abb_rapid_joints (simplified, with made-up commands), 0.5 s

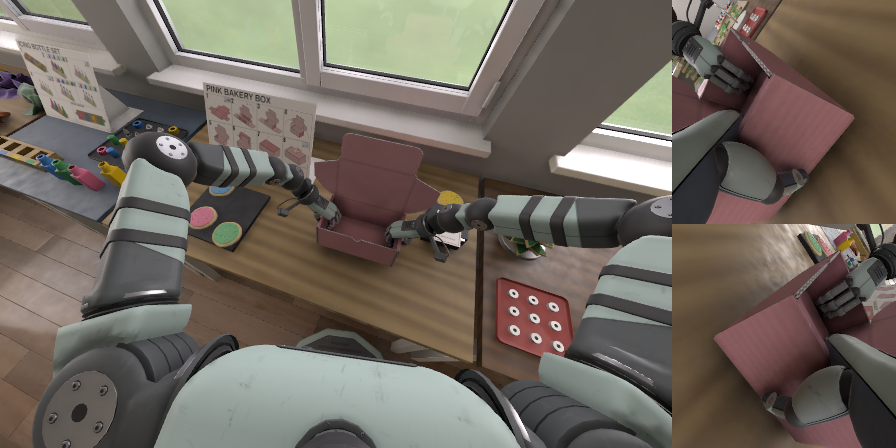R joints 108 39 37 104 11 -14 -103, 456 -136 39, 1 -1 -100, 20 98 -1, 6, tips 13 31 103, 17 49 104, 3 50 105, -10 52 101. L joints 103 22 38 82 8 -37 -112, 499 89 41, 0 0 -100, 19 98 0, 6, tips 13 -29 104, 18 -48 104, 3 -49 104, -10 -58 101. Torso joints 684. Base. Head 7 58. Camera 124 8 662, 52 7 -85, 12 -99 0
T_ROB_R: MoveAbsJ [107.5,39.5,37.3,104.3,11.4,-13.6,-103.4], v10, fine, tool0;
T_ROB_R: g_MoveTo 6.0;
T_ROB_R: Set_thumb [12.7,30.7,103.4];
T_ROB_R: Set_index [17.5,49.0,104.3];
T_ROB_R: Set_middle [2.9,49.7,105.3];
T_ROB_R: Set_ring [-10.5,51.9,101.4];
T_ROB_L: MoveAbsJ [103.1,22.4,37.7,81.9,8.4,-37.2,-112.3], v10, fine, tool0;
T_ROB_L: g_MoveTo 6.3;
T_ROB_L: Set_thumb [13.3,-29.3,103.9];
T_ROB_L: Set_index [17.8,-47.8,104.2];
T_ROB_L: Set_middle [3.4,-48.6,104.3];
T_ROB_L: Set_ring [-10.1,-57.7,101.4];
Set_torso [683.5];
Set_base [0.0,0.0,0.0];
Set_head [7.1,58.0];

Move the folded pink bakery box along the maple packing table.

T_ROB_R: MoveAbsJ [104.1,38.8,37.2,102.0,8.9,-12.3,-103.8], v40, fine, tool0;
T_ROB_R: g_MoveTo 3.2;
T_ROB_R: Set_thumb [12.7,31.6,102.9];
T_ROB_R: Set_index [17.5,49.1,104.3];
T_ROB_R: Set_middle [3.4,50.1,105.3];
T_ROB_R: Set_ring [-9.9,51.3,100.6];
T_ROB_L: MoveAbsJ [99.1,19.5,37.4,75.9,6.6,-39.4,-113.8], v50, fine, tool0;
T_ROB_L: g_MoveTo 0.0;
T_ROB_L: Set_thumb [13.3,-30.6,103.0];
T_ROB_L: Set_middle [3.4,-47.9,104.0];
T_ROB_L: Set_ring [-10.1,-58.4,101.1];
Set_base [0.0,0.1,0.0];
